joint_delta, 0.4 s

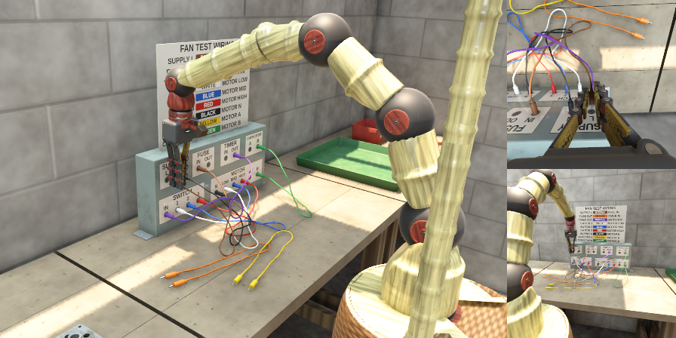R joints -4 22 21 71 0 63 4, 709 49 183, 4 0 -100, -1 100 0, 11. Torso joints 129. Base. Camera -177 928 681, 55 -76 -35, -80 -60 4

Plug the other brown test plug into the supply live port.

R502499500501500500498489
